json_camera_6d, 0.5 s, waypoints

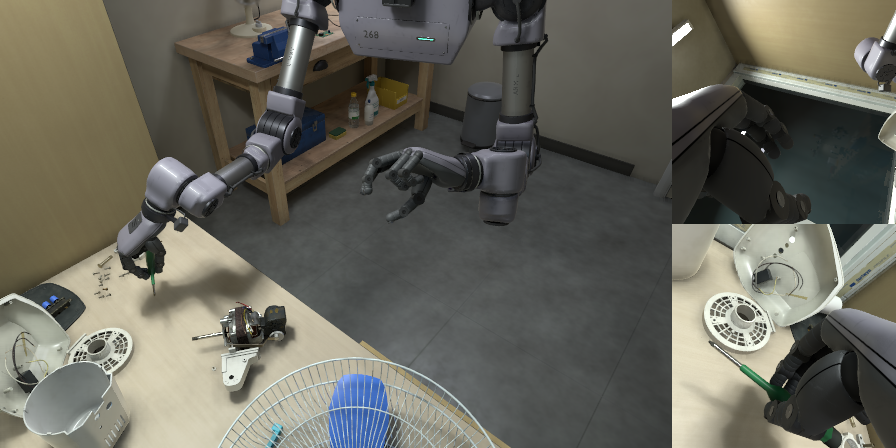R -400 100 950, 4 74 67, -90 31 -30, 11, tips 15 32 124, 21 58 125, 5 58 126, -12 43 55, -28 40 51. L 73 -36 714, -70 69 -19, 67 73 16, 45, tips 15 -17 124, 23 -77 125, 5 -77 125, -11 -40 66, -27 -38 60. Base. Camera 797, -4 -76 -65
{"right": {"position": [-0.400, 0.100, 0.950], "rotation": [0.431, 0.597, -0.677, -0.902, 0.315, -0.296], "gripper": 0.011, "thumb": [0.015, 0.032, 0.124], "index": [0.021, 0.058, 0.125], "middle": [0.005, 0.058, 0.126], "ring": [-0.012, 0.043, 0.055], "little": [-0.028, 0.040, 0.051]}, "left": {"position": [0.073, -0.036, 0.714], "rotation": [-0.249, 0.011, 0.968, 0.667, 0.727, 0.164], "gripper": 0.045, "thumb": [0.015, -0.017, 0.124], "index": [0.023, -0.077, 0.125], "middle": [0.005, -0.077, 0.125], "ring": [-0.011, -0.040, 0.066], "little": [-0.027, -0.038, 0.060]}, "base": [0.000, 0.000, 0.000]}

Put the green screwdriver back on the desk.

{"right": {"position": [-0.401, 0.176, 0.998], "rotation": [0.428, 0.593, -0.682, -0.903, 0.310, -0.297], "gripper": 0.000, "thumb": [0.017, 0.049, 0.119], "index": [0.020, 0.050, 0.122], "middle": [0.005, 0.049, 0.122], "ring": [-0.012, 0.043, 0.056], "little": [-0.027, 0.040, 0.051]}, "left": {"position": [0.073, -0.036, 0.713], "rotation": [-0.249, 0.011, 0.968, 0.667, 0.727, 0.164], "gripper": 0.045, "thumb": [0.015, -0.016, 0.124], "index": [0.023, -0.077, 0.125], "middle": [0.005, -0.077, 0.125], "ring": [-0.011, -0.040, 0.066], "little": [-0.027, -0.038, 0.059]}, "base": [0.000, 0.000, 0.000]}
